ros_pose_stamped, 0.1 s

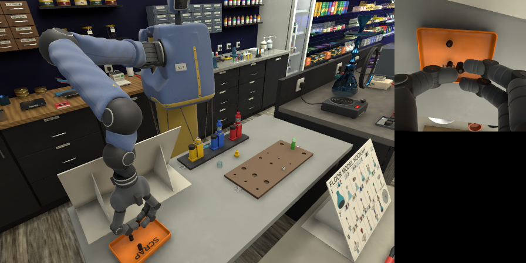R 886 -525 81, -1 1 -100, -35 94 1, 4, tips 0 -15 159, 15 13 160, -15 9 160. Base. Camera 1379 -538 640, -80 37 -48, 44 89 -5
pose: {position: {x: 0.8862, y: -0.5248, z: 0.0808}, orientation: {x: 0.176, y: -0.984, z: -0.005, w: 0.005}}
gripper: {position: 0.0037}
thumb: {thumb_x: 0.0000, thumb_y: -0.0148, thumb_z: 0.1586}
index: {index_x: 0.0152, index_y: 0.0134, index_z: 0.1605}
middle: {middle_x: -0.0152, middle_y: 0.0095, middle_z: 0.1595}
base: {forward: 0.0000, left: 0.0000, turn_left: 0.000}

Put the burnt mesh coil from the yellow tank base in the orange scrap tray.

pose: {position: {x: 0.8886, y: -0.5420, z: 0.0677}, orientation: {x: 0.178, y: -0.984, z: 0.000, w: 0.005}}
gripper: {position: 0.0004}
thumb: {thumb_x: 0.0000, thumb_y: -0.0131, thumb_z: 0.1579}
index: {index_x: 0.0152, index_y: 0.0110, index_z: 0.1595}
middle: {middle_x: -0.0152, middle_y: 0.0093, middle_z: 0.1594}
base: {forward: 0.0001, left: 0.0000, turn_left: 0.000}
